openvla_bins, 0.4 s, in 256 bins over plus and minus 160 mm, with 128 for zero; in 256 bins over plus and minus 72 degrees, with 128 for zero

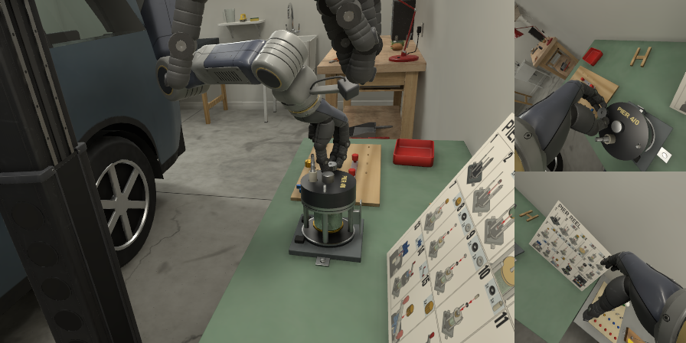R 4 -70 250, 8 91 42, 99 -4 -11, 96, tips 15 -12 123, 21 106 124, 4 106 125, -13 107 122, -28 104 102. L 140 -16 717, 9 91 41, -67 36 -65, 17, tips 15 -29 124, 24 -61 125, 6 -61 125, -10 -42 56, -22 -41 51. Base. Camera 1288, -8 -91 -42

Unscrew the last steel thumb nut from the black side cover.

128 128 128 128 128 128 255 128 128 128 128 128 128 128 128 128 128 128 128 128 128 128 127 128 128 125 100 115 5 128 128 128 128 128 128 128 128 128 128 128 128 128 128 128 128 128 128
